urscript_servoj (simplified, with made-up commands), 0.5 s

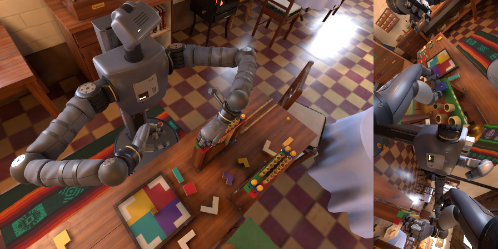R joints 99 62 -75 104 -18 75 46, 420 -122 1120, 31 84 -44, -93 35 2, 14, tips 15 27 124, 15 67 125, 6 43 74, -10 40 66, -21 39 60. L joints 106 36 -89 97 122 -64 -30, 488 30 1014, 1 -3 -100, -2 100 -3, 17, tips 14 -29 124, 24 -60 126, 6 -61 125, -10 -43 56, -22 -42 51. Torso joints 569. Base. Camera 685 -312 1730, -36 40 -84, 65 75 8
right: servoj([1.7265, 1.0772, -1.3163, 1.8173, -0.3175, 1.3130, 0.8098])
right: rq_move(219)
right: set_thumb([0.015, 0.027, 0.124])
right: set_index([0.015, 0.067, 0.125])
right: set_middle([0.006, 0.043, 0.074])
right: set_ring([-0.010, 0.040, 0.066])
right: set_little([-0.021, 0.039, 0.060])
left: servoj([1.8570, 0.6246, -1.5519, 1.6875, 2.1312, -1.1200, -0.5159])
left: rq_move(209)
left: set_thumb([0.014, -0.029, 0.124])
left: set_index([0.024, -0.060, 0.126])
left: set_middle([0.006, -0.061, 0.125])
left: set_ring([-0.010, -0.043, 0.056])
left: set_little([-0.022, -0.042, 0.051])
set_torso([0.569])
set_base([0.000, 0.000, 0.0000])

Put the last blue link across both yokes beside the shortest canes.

right: rq_move(218)
right: set_thumb([0.015, 0.026, 0.124])
right: set_middle([0.006, 0.044, 0.074])
right: set_little([-0.021, 0.039, 0.059])
left: servoj([1.8423, 0.6278, -1.5565, 1.6975, 2.1170, -1.1066, -0.5164])
left: rq_move(246)
left: set_thumb([0.014, -0.030, 0.124])
left: set_index([0.024, -0.060, 0.125])
left: set_ring([-0.010, -0.042, 0.056])
left: set_little([-0.021, -0.041, 0.051])
set_base([0.000, 0.000, -0.0002])
